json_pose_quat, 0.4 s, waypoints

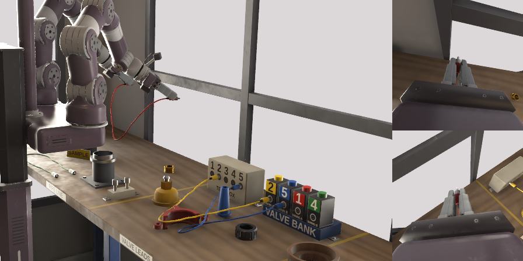R 452 -82 287, 73 -37 -57, -46 -89 -1, 13. L 490 323 282, 74 1 -67, 2 -100 0, 13. Base. Camera -674 -1783 631, 57 79 -23, 81 -58 3
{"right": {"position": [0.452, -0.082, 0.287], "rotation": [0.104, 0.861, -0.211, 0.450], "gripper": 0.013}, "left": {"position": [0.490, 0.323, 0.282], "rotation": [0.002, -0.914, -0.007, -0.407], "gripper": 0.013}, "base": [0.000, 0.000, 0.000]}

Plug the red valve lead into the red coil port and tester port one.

{"right": {"position": [0.451, -0.082, 0.334], "gripper": 0.000}, "left": {"position": [0.490, 0.322, 0.329], "gripper": 0.000}}
